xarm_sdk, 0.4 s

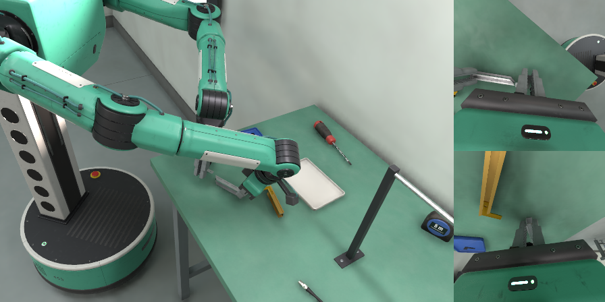R 710 -209 22, -43 16 -89, -33 -94 -1, 12. L 583 -194 44, -8 -23 -97, -94 33 0, 9. Camera 800 -891 793, -15 72 -67, 97 25 6
right.set_servo_cartesian([710.2, -208.8, 22.1, -179.1, 27.4, -18.7])
right.set_gripper_position(96)
left.set_servo_cartesian([583.2, -193.9, 43.5, -179.9, -13.9, -109.2])
left.set_gripper_position(67)

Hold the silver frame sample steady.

right.set_servo_cartesian([710.4, -208.6, 20.0, -179.1, 27.3, -18.7])
right.set_gripper_position(0)
left.set_servo_cartesian([585.7, -195.7, 36.3, -179.9, -13.9, -109.2])
left.set_gripper_position(0)
